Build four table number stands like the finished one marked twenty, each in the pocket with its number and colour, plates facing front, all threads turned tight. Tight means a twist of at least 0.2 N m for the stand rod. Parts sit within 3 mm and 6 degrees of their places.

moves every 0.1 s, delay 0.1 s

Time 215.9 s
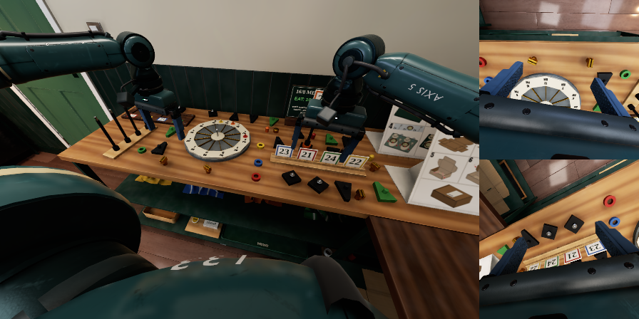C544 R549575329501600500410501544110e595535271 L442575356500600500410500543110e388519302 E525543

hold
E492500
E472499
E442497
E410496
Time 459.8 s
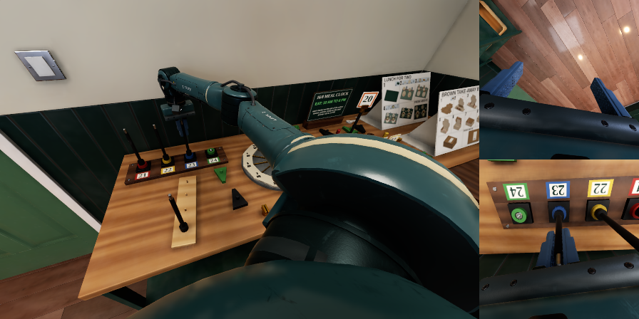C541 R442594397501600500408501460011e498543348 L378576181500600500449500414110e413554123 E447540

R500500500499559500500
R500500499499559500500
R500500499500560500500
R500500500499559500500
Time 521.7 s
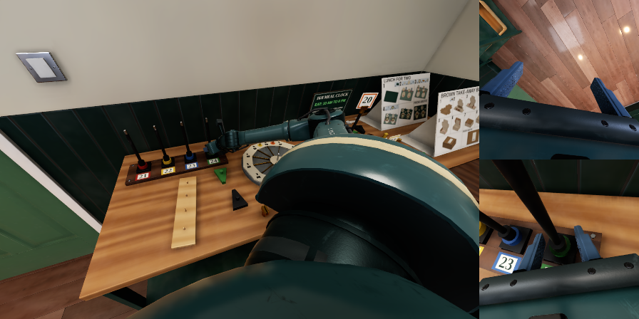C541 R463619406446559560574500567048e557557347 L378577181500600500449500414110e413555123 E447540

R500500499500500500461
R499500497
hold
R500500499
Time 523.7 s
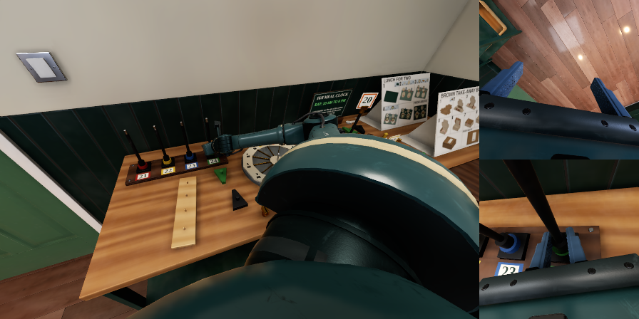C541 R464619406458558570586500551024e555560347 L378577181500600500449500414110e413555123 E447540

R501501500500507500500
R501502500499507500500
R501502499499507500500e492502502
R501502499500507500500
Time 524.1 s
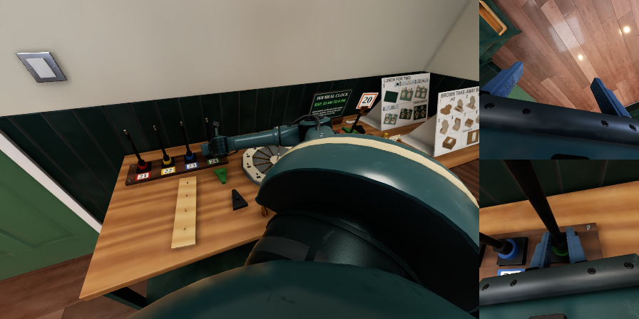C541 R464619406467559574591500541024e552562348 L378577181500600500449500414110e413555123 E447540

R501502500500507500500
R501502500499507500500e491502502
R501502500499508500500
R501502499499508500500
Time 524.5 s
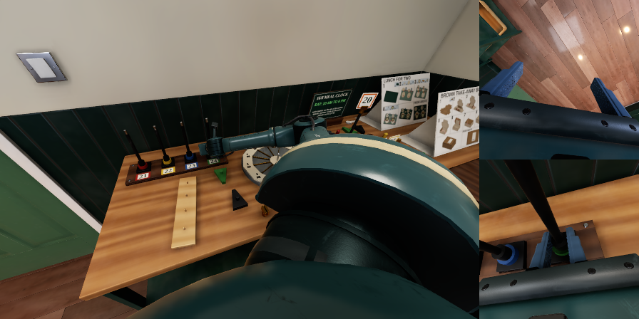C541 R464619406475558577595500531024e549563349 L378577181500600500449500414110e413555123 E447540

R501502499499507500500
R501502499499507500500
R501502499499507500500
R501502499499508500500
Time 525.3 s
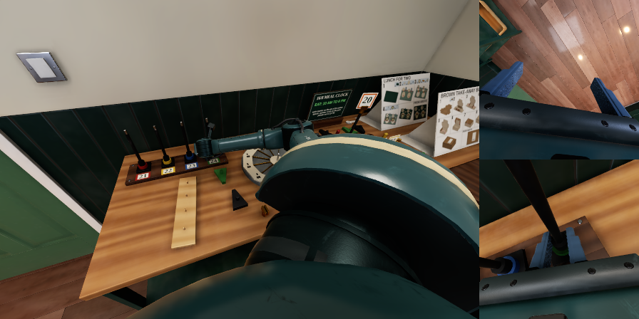C541 R465619407492558581600500510024e541566350 L378577181500600500449500414110e413555123 E447540

hold
hold
R500500500500500500500
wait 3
R500500500500500500524
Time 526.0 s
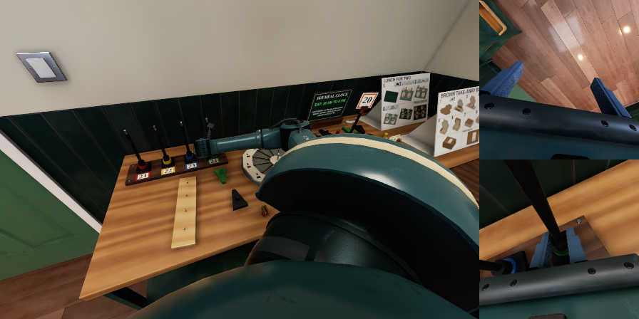C541 R465619407494558581600500507024e539566350 L378577181500600500449500414110e413555123 E447540

hold
hold
hold
hold
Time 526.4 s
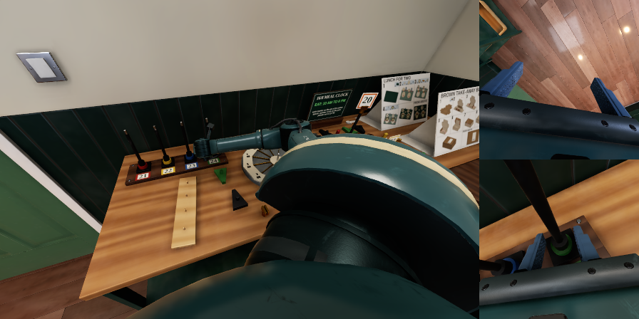C541 R465619406494558581600500507048e539566350 L378577181500600500449500414110e413555123 E447540

hold
R500500500500497500500
R499501499499488500500
R498502499499479500500
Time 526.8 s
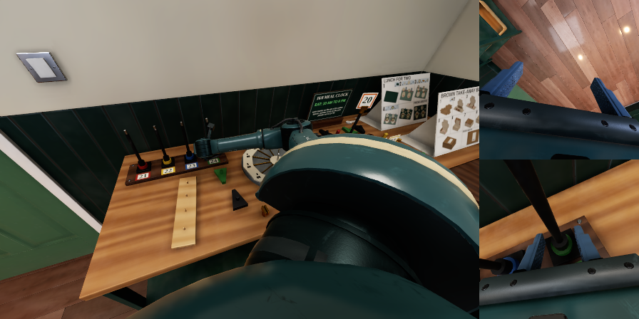C541 R465619406491558581599500511048e540566350 L378577181500600500449500414110e413555123 E447540

R498501500500474500500
R497499500500472500500
R498500499500472500500
R498500498500476501500
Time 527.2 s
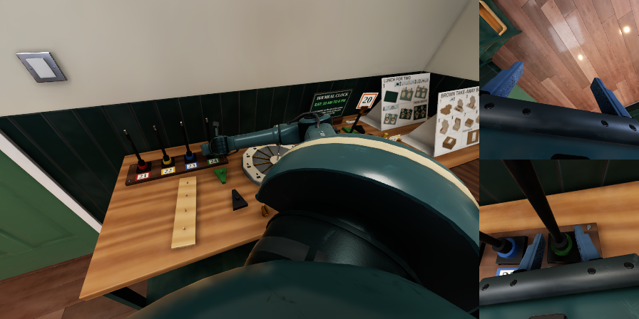C541 R464619406461559571588500548048e552561348 L378577181500600500449500414110e413555123 E447540

R498500499500483501500
R499499500500490500500
hold
hold
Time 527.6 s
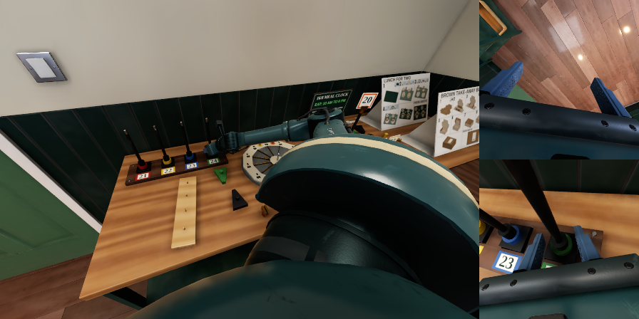C541 R464619406446559560575500567048e557557347 L378577181500600500449500414110e413555123 E447540

hold
R499501499500500500461
hold
hold
hold
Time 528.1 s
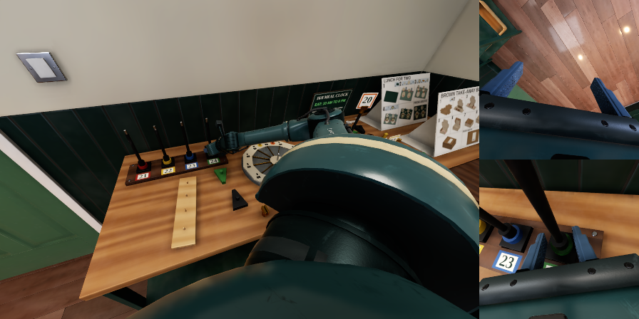C541 R463619406446559560574500567037e557557347 L378577181500600500449500414110e413555123 E447540

hold
hold
R500500500500503500500
R500500500500506500500
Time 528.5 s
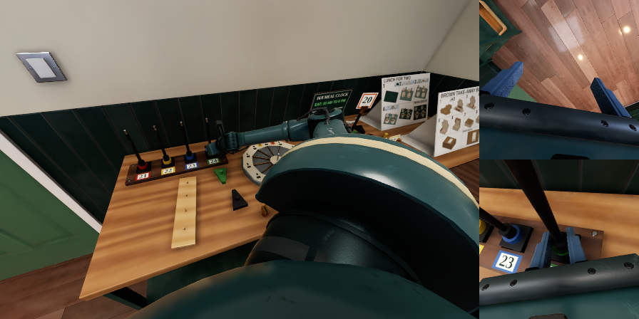C541 R463619406446559560574500567024e557557347 L378577181500600500449500414110e413555123 E447540

R500500500500507501500
R500500500500507501500
R500500500500507500500
R500500500500507500500
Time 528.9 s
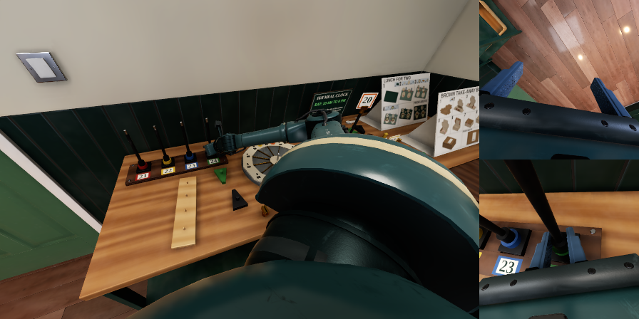C541 R464619406452559565581500559024e556559347 L378577181500600500449500414110e413555123 E447540

R500500500500507500500
R500500500500507500500
hold
R500500500
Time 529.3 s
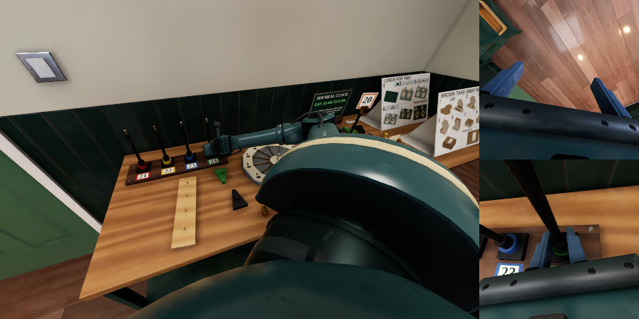C541 R464619406460559570587500550024e553560348 L378577181500600500449500414110e413555123 E447540

hold
hold
R500500500500503500500
R501500500500506500500
R501500500500508500500e493501502
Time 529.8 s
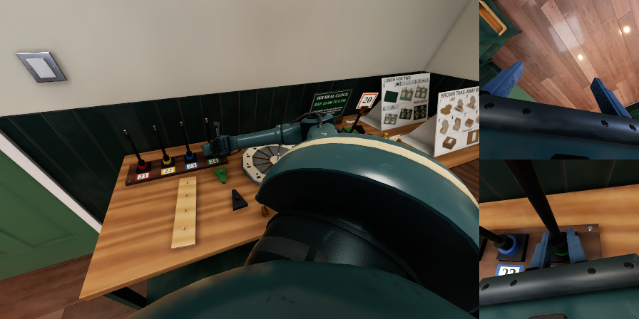C541 R464619406462559571588500548024e553561348 L378577181500600500449500414110e413555123 E447540

R501500500500508500500
R501500500500507500500
R501500500500507500500
R501500500500507500500
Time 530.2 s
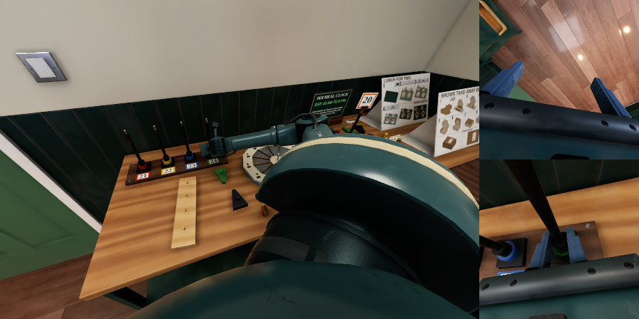C541 R464619406470559575593500537024e550562349 L378577181500600500449500414110e413555123 E447540

R500500499500507501500
R500500499
hold
R500500499499500500500
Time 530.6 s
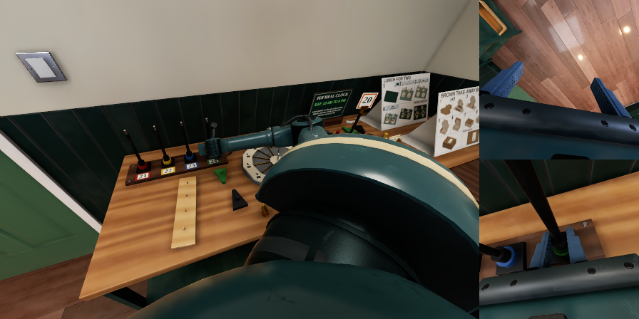C541 R464619406477558578596500529024e547563349 L378577181500600500449500414110e413555123 E447540

hold
hold
R500500499500503501500
R500500499500506501500
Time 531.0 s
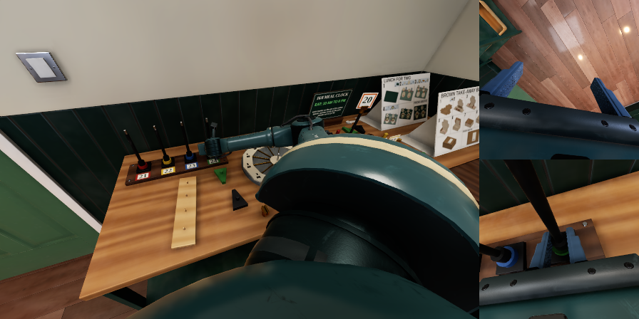C541 R464619406477559578596500529024e547563349 L378577181500600500449500414110e413555123 E447540

R500501499499508500500
R500501499499508500500
R501501499499508501500
R501501499500508501500
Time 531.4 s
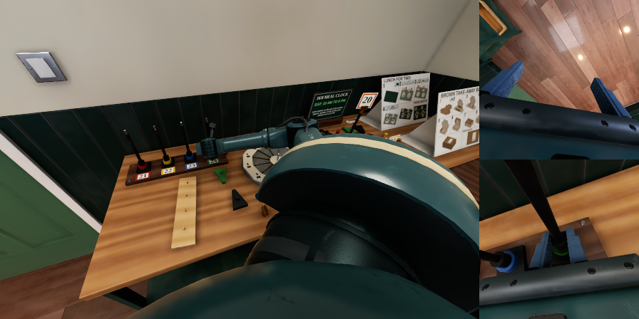C541 R464619406485559580598500519024e544565349 L378577181500600500449500414110e413555123 E447540

R500501499500507500500
R500501499499507500500e491500501
hold
hold
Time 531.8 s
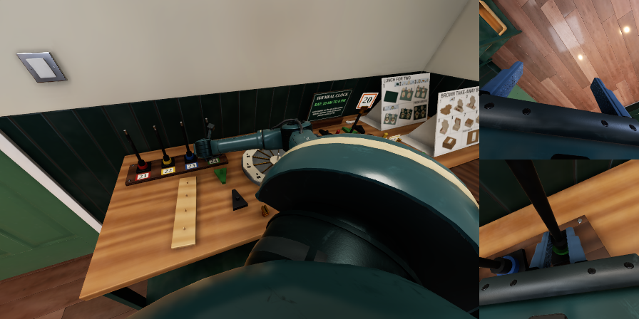C541 R465619406493558581600500508024e540566350 L378577181500600500449500414110e413555123 E447540

hold
R500501499500500501524
hold
R500500500
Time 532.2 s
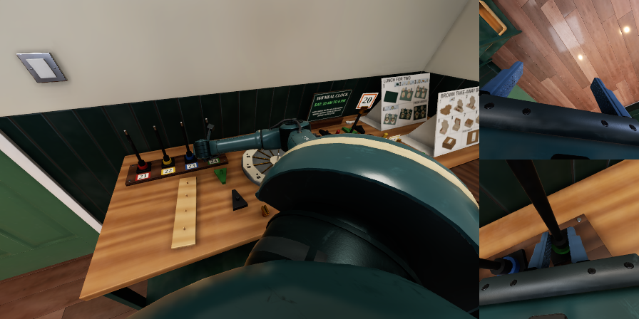C541 R465620406494558581600500507031e539566350 L378577181500600500449500414110e413555123 E447540

hold
hold
hold
R500499501500499500500
R499500501500491500500
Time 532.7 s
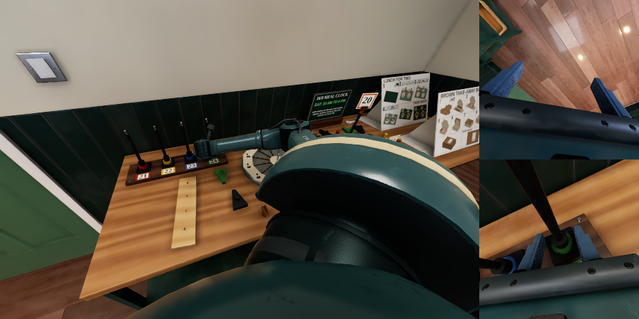C541 R465619406494558581600500507048e539566350 L378577181500600500449500414110e413555123 E447540

R498500500500482500500
R498500500500475500500
R498499500500471500500
R498499499500472500500
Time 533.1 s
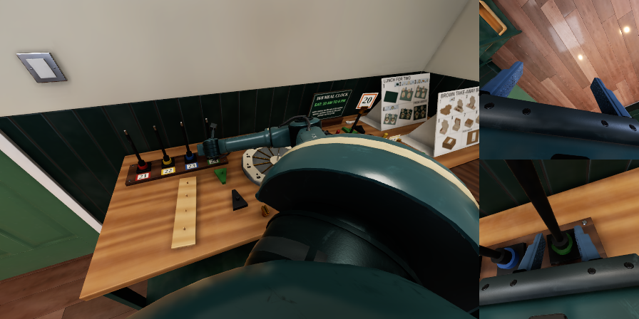C541 R464619406475559577595500531048e547563349 L378577181500600500449500414110e413555123 E447540

R498500498500474500500
R498500499500481500500
R499499500500488500500
hold
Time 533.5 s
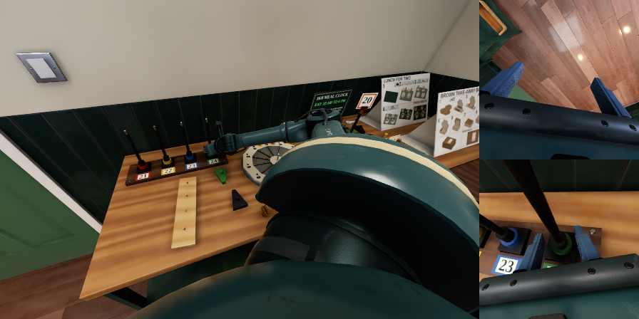C541 R463620406449559563578500563048e556558347 L378577181500600500449500414110e413555123 E447540

R500500500
hold
hold
R500501500500500500461
hold
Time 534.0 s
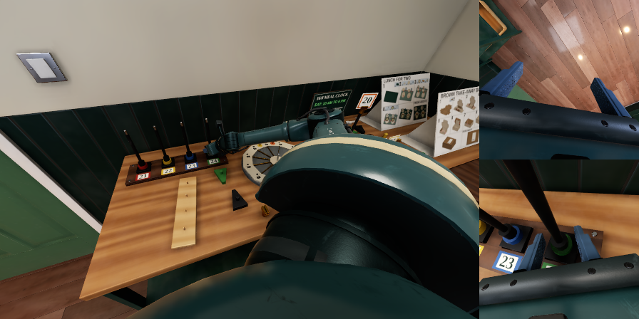C541 R463619406446559560575500566048e557557347 L378577181500600500449500414110e414555123 E447540

R500500500
hold
hold
hold
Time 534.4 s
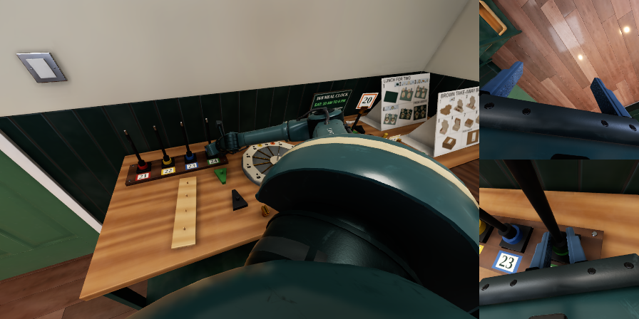C541 R463619406446559560575500567023e557557347 L378577181500600500449500414110e414555123 E447540

hold
R500500500500503500500
R500500500500506501500
R500500500500507501500
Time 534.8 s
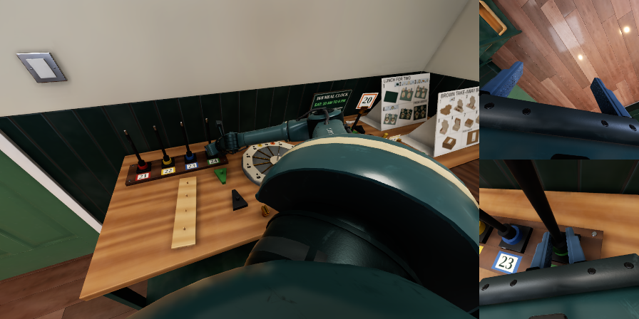C541 R463619406448559561576500565022e557557347 L378577181500600500449500414110e413555123 E447540

R500500500500507500500
R501500500500507500500
R501500500500508500500
R501500499499508500500
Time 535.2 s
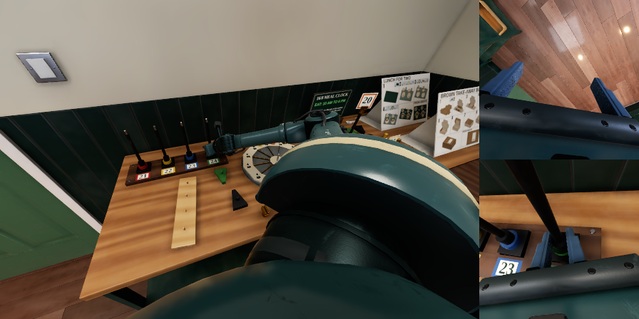C541 R463619406454559566582500557022e555559347 L378577181500600500449500414110e414555123 E447540

R501500499499507501500
R500500499500505501500
hold
R500500499
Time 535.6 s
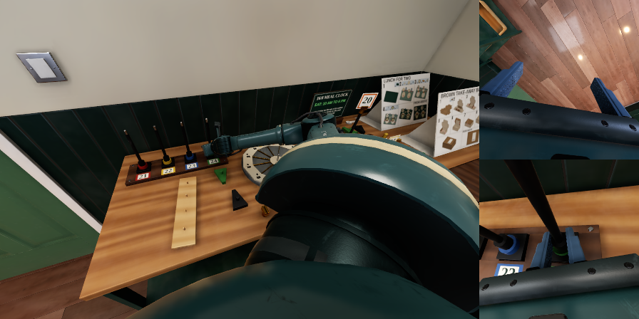C541 R464619406459558570587500550022e553560348 L378577181500600500449500414110e413555123 E447540

hold
R500500499499502500500
R500500499499504500500
R501500499499506500500
R501500499499508500500e493501502
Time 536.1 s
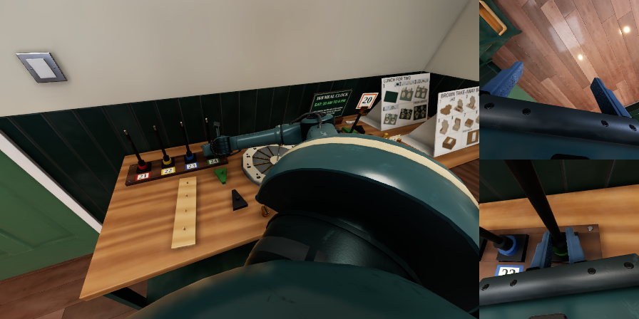C541 R464619406461558571588500548022e553561348 L378577181500600500449500414110e413555123 E447540

R501500499500508500500
R500500499500507500500
R500500499499505500500
R500500500500499500500
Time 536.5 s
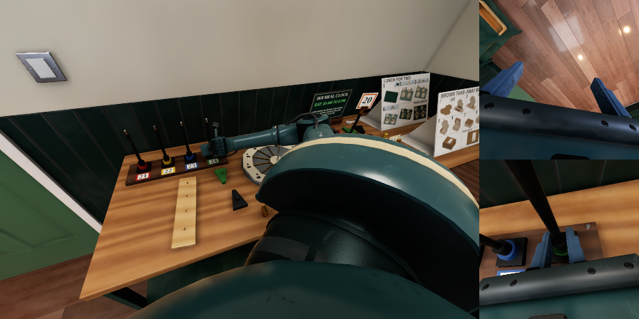C541 R464619406468558575592500540022e550562348 L378577181500600500449500414110e413555123 E447540

hold
hold
hold
hold
R500500500500500500518
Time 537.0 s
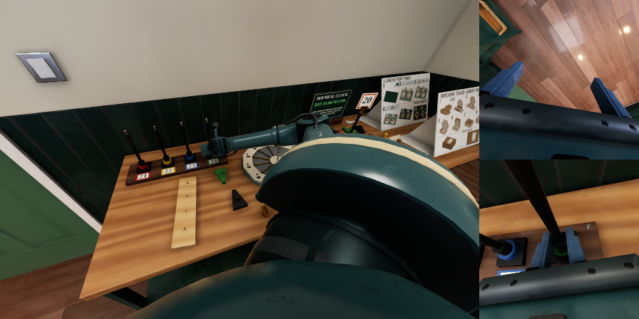C541 R464619406467559574591500541022e550561348 L378577181500600500449500414110e413555123 E447540

hold
hold
hold
hold
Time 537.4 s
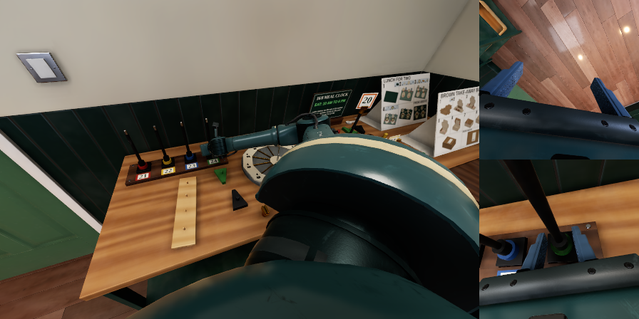C541 R464619406467559574591500540040e550561348 L378577181500600500449500414110e413555123 E447540

R500499500
R500496500
R500483500
R500469500
R500455500e508482501
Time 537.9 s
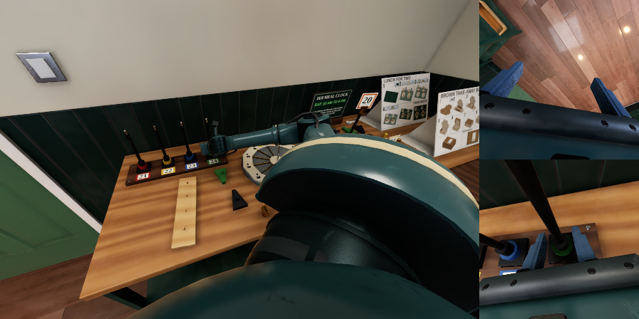C541 R464616406467559574591500540040e551560348 L378577181500600500449500414110e413555123 E447540

R501446500e508479501
R501442500
R500442499
R500444499
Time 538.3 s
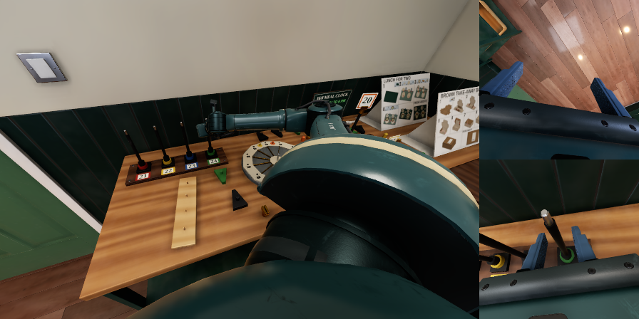C541 R464594406467558574591500540040e555553349 L378577181500600500449500414110e413555123 E447540

R500449500
R500461500
R500474500
R500487501
